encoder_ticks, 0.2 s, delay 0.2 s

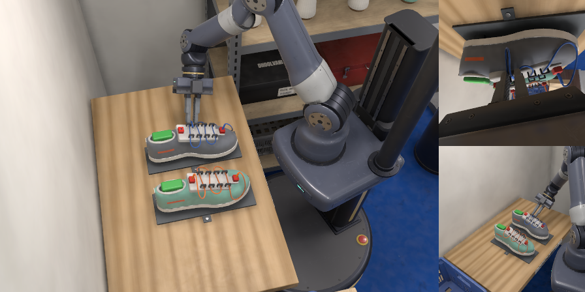R joints 60 41 95 43 75 15, 364 -231 122, 40 62 -68, -92 26 -30, 12. Torso joints 540. Base. Camera 706 562 1239, -27 -49 -83, -88 48 0
2728,2519,3132,2535,2900,2224,12,540,0,0,2048

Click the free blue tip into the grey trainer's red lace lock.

2728,2522,3131,2536,2899,2223,0,540,0,0,2048
